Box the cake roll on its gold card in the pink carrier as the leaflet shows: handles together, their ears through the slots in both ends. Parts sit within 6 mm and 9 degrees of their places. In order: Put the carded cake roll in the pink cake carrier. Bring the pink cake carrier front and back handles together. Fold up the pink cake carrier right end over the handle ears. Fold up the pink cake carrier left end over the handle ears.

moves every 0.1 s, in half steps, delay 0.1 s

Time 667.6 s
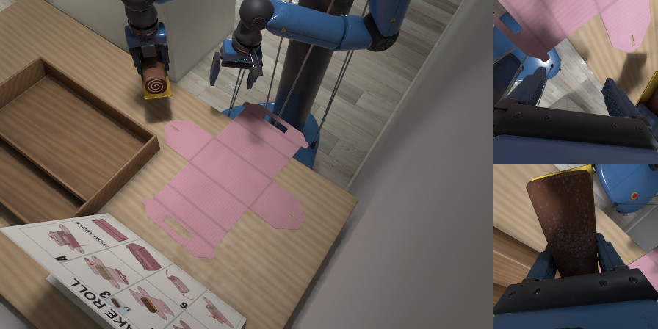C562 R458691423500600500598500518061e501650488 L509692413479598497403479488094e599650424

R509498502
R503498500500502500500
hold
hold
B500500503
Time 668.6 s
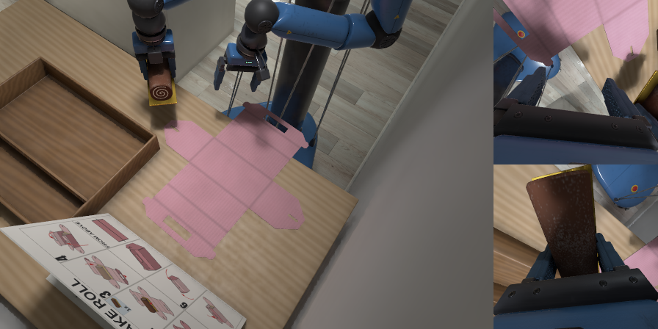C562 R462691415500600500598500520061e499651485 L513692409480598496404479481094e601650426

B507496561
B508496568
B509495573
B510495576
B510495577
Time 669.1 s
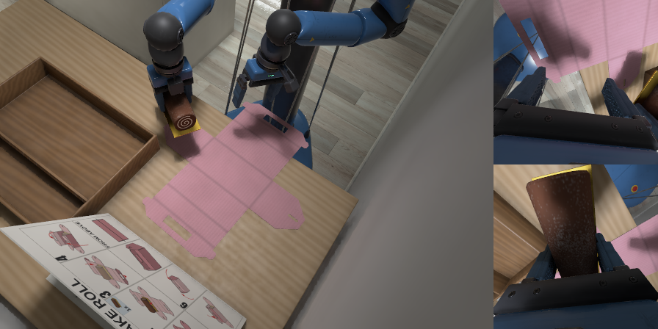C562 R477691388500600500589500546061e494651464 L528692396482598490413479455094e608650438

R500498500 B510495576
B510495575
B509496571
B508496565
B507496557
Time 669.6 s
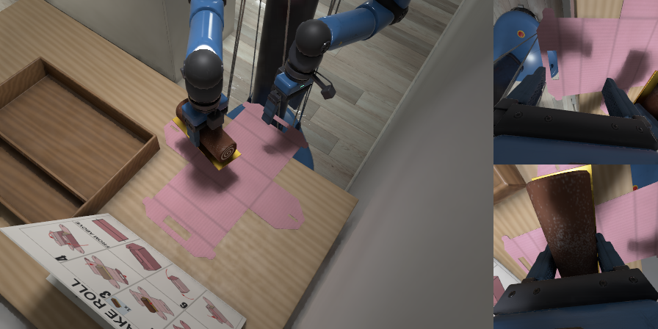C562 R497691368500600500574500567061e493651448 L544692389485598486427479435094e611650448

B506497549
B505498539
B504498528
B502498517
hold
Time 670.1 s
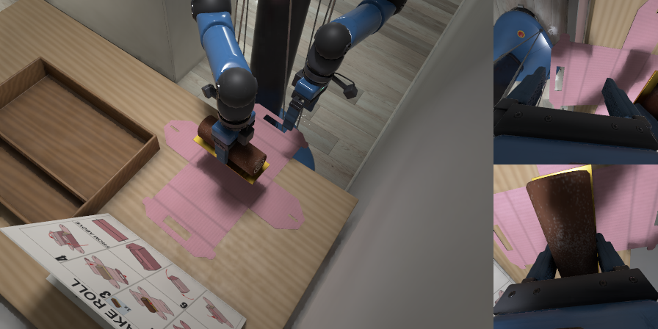C562 R511691359500600500563500578061e496651436 L554692386487598484438479424094e611650456

hold
B500500500
hold
hold
hold
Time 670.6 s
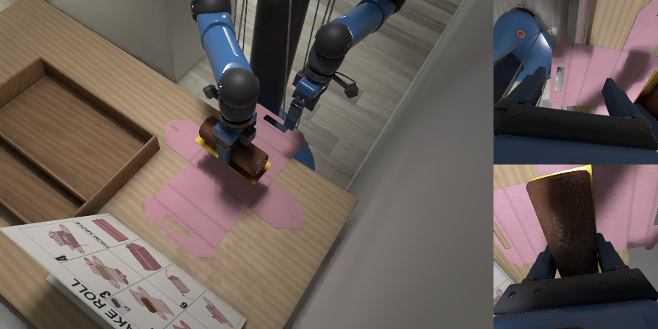C562 R511691359500600500563500578061e496651435 L555692386487598484439479424094e611650457

hold
R500502500 L500502500
R500522500 L500520503
R500546500 L502540504
R498562499 L505552504
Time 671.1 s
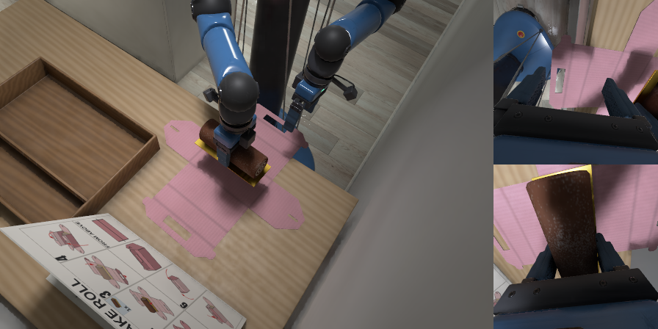C562 R511697359500600500563500578061e496651436 L555697387487598484439479424094e612650458

R498566499 L505554504
R498558499 L502550504
R500548500500502500500 L502540504
R500534500 L502522501
R500522500
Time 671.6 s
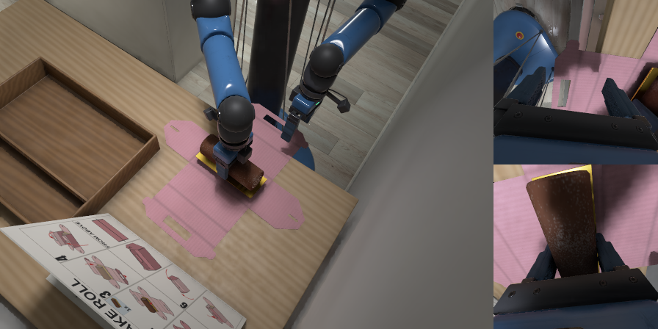C562 R511712358500600501563500577061e495651437 L556708387487598484439479424094e613650459

R500516500
R500516500500500500523
R500510500
hold
hold
hold
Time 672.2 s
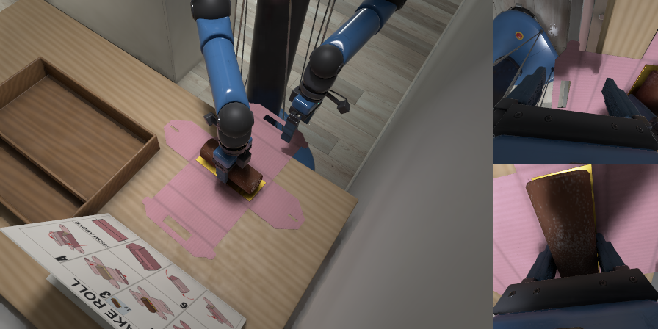C562 R511716358500600500563500577061e496651436 L555708387487598484439479424094e613650459

hold
hold
hold
R500500503
hold
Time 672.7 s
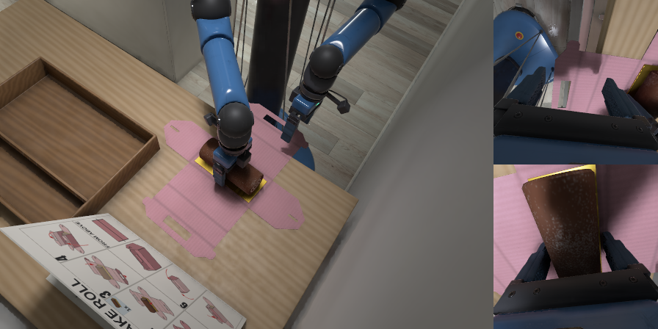C562 R511716358500600500563500577084e496651436 L555708387487598484439479424094e613650459

R500500500
hold
hold
R500474500
R500446500
R500428500
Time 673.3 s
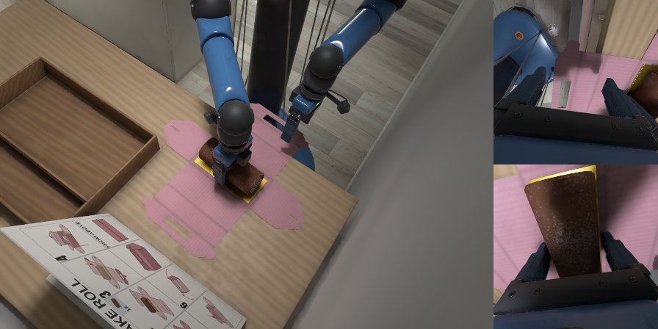C562 R511710358500600500563500577084e495651437 L555708387487598484439479424094e613650459

R496424499500500500460
R475436483499500502460
R451456468499500502460
R430480455499500502500 L500500500
R419498447499500502460
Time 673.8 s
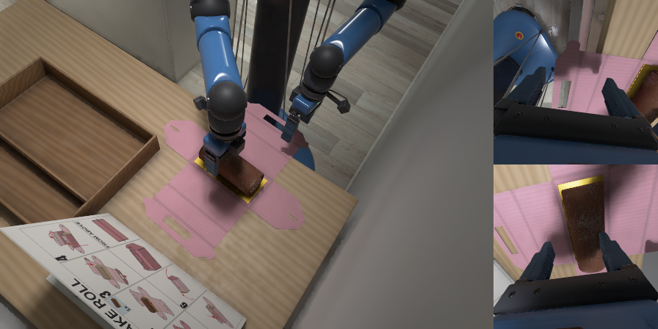C562 R504696354500600499563501577067e495650433 L556708387487598484439479424094e613650459

R414506446497500503460
R413506445497500503460
R414508446497500503460
R417510443496500505500
R421518441
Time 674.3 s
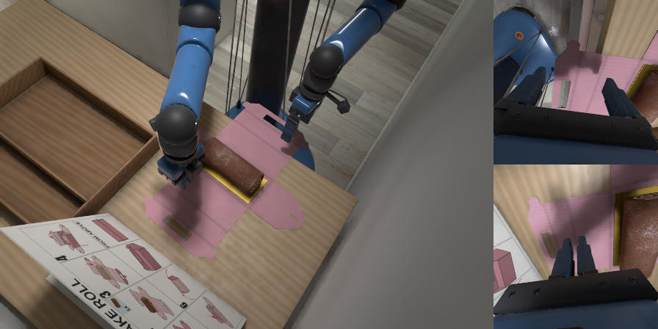C562 R480698339498600497563503578004e490647421 L556708387487598484439479424094e613650459

R427526438
R435536438
R445540438
R460536452
R472526465
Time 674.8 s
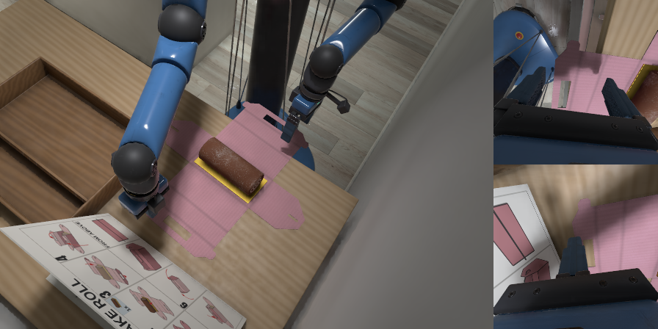C562 R462707322497600497563504577000e482637403 L555708387487598484439479424094e613650459

R487514481
hold
hold
hold
hold
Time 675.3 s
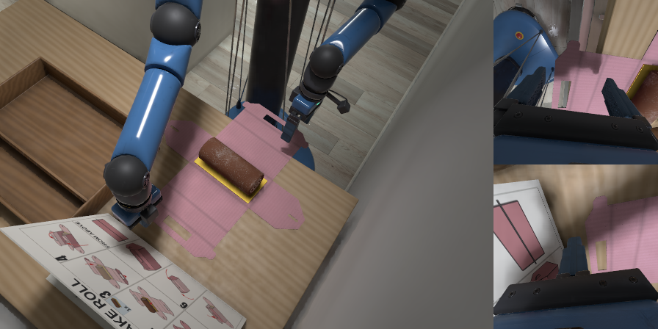C562 R460709319497600496563505577000e479632397 L556708387487598484439479424094e613650459

hold
R498514499498494499500 L495516496500502500500
R500526497497488500500 L492530491
R500530497499486502500 L492534491
R500526497500488500500 L495532493
R498514499500492500500 L498530496
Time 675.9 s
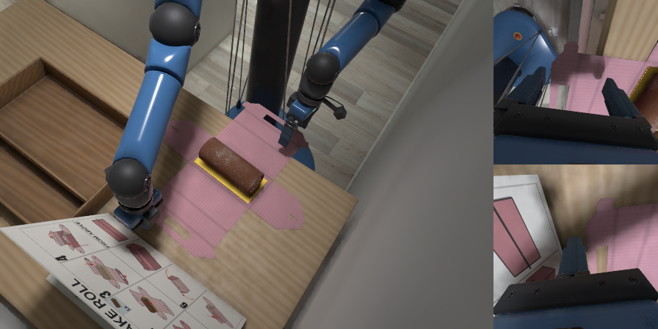C562 R460715318497600495556506582000e479630395 L554715386487598484438479424094e611650457

R500506500 L498526499
R500510500 L495514496
R502516501 L494502492
R502512504 L492494491
R503506505 L494488492
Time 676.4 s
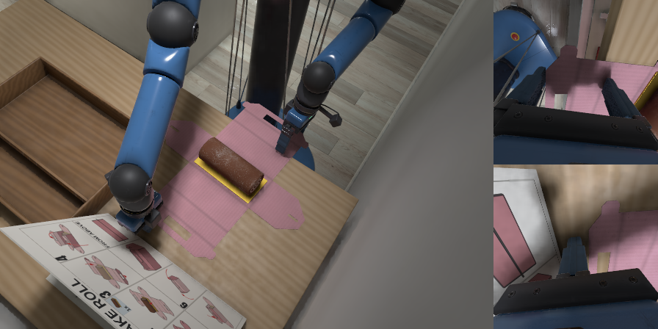C562 R460718318497600495554506584000e478629393 L553719384487598484438479424094e610651456

R506504508 L494478495
R508504512 L495470496
R511504515 L495464496
R511504515 L497464495
R509502511 L495470493504500498500
